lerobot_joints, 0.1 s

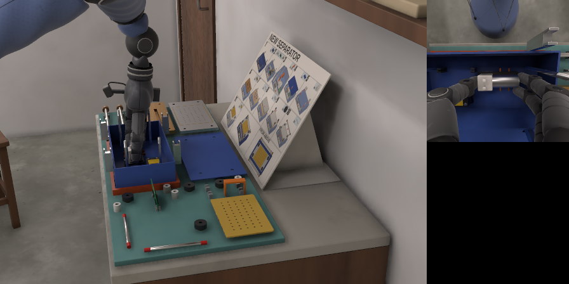R joints 119 14 -111 112 -67 28 99, 610 61 50, -13 -1 -99, 3 100 -1, 72, tips 0 -48 177, 15 49 178, -15 44 178. Torso joints 523. Base. Camera 580 -1284 650, 15 90 -41, 98 -18 -2
{"j1.pos": 118.6, "j2.pos": 14.4, "j3.pos": -110.6, "j4.pos": 112.2, "j5.pos": -67.3, "j6.pos": 28.0, "j7.pos": 98.9, "grip.pos": 47, "thumb_x.pos": 0.0, "thumb_y.pos": -48.2, "thumb_z.pos": 176.7, "index_x.pos": 15.2, "index_y.pos": 48.6, "index_z.pos": 178.3, "middle_x.pos": -15.2, "middle_y.pos": 43.9, "middle_z.pos": 178.0, "t1.pos": 523.3, "forward.pos": 0.0, "left.pos": 0.0, "turn_left.pos": 0.0}

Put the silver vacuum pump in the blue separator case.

{"j1.pos": 118.6, "j2.pos": 14.3, "j3.pos": -110.7, "j4.pos": 112.1, "j5.pos": -67.3, "j6.pos": 28.1, "j7.pos": 98.8, "grip.pos": 49, "thumb_x.pos": 0.0, "thumb_y.pos": -50.7, "thumb_z.pos": 176.7, "index_x.pos": 15.2, "index_y.pos": 50.1, "index_z.pos": 178.3, "middle_x.pos": -15.2, "middle_y.pos": 46.4, "middle_z.pos": 178.0, "t1.pos": 523.3, "forward.pos": 0.0, "left.pos": 0.0, "turn_left.pos": 0.0}
